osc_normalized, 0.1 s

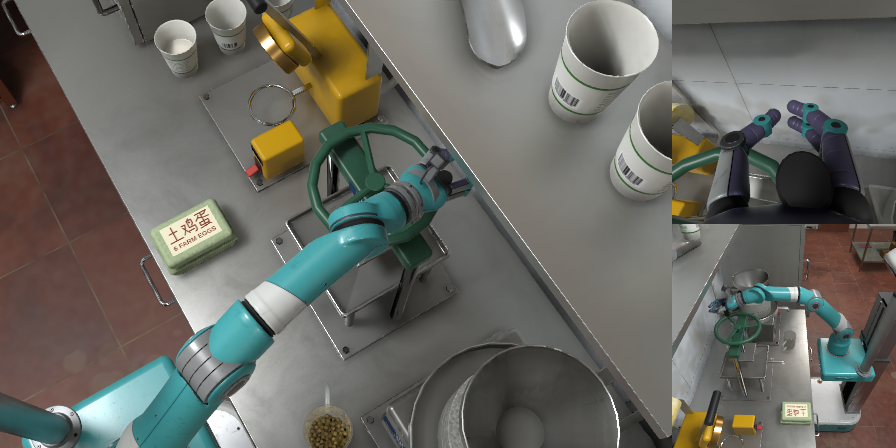R 720 112 471, 95 16 -28, 16 -99 -1, 6, tips 0 -10 122, 10 10 123, -10 10 123. Camera 282 -214 1476, 20 31 -93, 86 -52 1

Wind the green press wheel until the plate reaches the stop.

[0.017, 0.147, 0.011, -0.001, -0.036, 0.044, 0.88, 0.000, 0.000, 0.000, 0.000, 0.000, 0.000, 0.000, 0.000, 0.000]
